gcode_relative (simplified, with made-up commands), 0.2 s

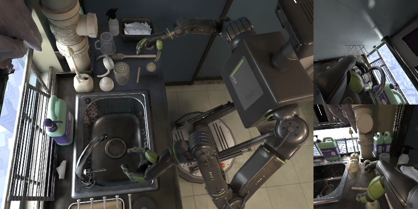R 380 -338 124, 45 53 -72, 84 -52 14, 77, tips 15 1 124, 24 93 126, 6 93 125, -10 40 66, -21 39 60. L 577 172 315, 73 -59 -35, -50 -81 31, 32, tips 16 -25 123, 23 -72 125, 6 -72 125, -10 -40 65, -21 -39 59. Base. Camera 604 323 1015, -20 -40 -89, -96 26 10

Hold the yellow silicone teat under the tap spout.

T1 G91 G1 X-19.1 Y-15.8 Z-25.9 A-5.3 B5.8 C-4.4 S77.5
T2 G91 G1 X16.7 Y-11.0 Z-43.5 A-1.2 B6.3 C0.9 S43.0
